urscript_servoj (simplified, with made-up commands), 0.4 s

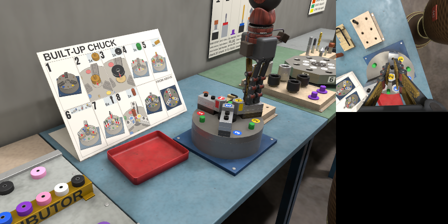R joints -22 0 37 109 0 34 -59, 435 166 150, 0 0 -100, -99 14 0, 13. Torso joints 205. Camera -93 780 507, 75 -47 -47, -53 -85 1
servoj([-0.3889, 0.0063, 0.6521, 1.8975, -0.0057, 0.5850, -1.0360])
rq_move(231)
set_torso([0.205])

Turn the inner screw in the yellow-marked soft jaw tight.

servoj([-0.3853, 0.0171, 0.6474, 1.8864, -0.0006, 0.5907, -1.7220])
rq_move(238)
